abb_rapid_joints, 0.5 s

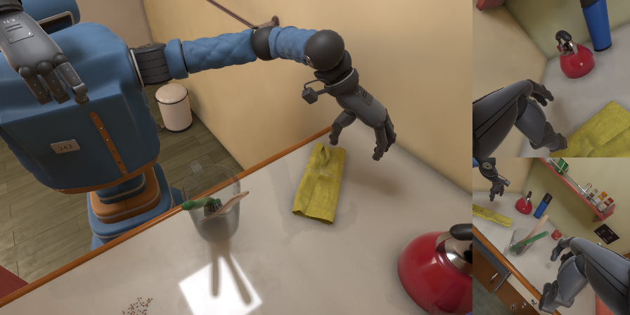R joints 146 6 -74 88 -80 95 -112, 409 80 315, 0 0 -100, 94 35 0, 28, tips 17 16 108, 27 77 109, 6 44 75, -13 40 66. L joints 120 76 -86 87 64 -88 48, 564 592 128, 1 1 -100, -75 -67 -1, 75, tips 17 -1 123, 28 -93 125, 6 -93 124, -17 -92 122. Torso joints 231. Camera 897 199 602, -64 22 -74, 38 92 -5
T_ROB_R: MoveAbsJ [146.0,5.6,-74.5,87.6,-80.1,94.6,-111.8], vmax, fine, tool0;
T_ROB_R: g_MoveTo 28.3;
T_ROB_R: Set_thumb [17.4,15.6,107.9];
T_ROB_R: Set_index [26.7,76.9,108.5];
T_ROB_R: Set_middle [5.6,44.0,74.6];
T_ROB_R: Set_ring [-13.1,40.0,66.3];
T_ROB_L: MoveAbsJ [120.1,76.0,-86.1,86.6,63.9,-87.5,47.9], vmax, fine, tool0;
T_ROB_L: g_MoveTo 74.7;
T_ROB_L: Set_thumb [16.8,-1.3,123.4];
T_ROB_L: Set_index [27.8,-92.6,124.7];
T_ROB_L: Set_middle [5.6,-92.5,124.4];
T_ROB_L: Set_ring [-16.6,-91.6,121.7];
Set_torso [230.6];

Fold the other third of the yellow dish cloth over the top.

T_ROB_R: g_MoveTo 28.4;
T_ROB_R: Set_thumb [17.4,15.7,107.9];
T_ROB_R: Set_index [26.6,77.2,108.6];
T_ROB_R: Set_middle [5.6,43.7,74.2];
T_ROB_R: Set_ring [-13.4,40.7,65.6];
T_ROB_L: MoveAbsJ [125.5,77.0,-80.9,87.2,67.3,-95.7,39.5], vmax, fine, tool0;
T_ROB_L: g_MoveTo 96.0;
T_ROB_L: Set_thumb [16.8,12.7,122.0];
T_ROB_L: Set_index [29.5,-105.9,123.7];
T_ROB_L: Set_middle [5.6,-106.9,124.4];
T_ROB_L: Set_ring [-18.3,-107.3,120.7];
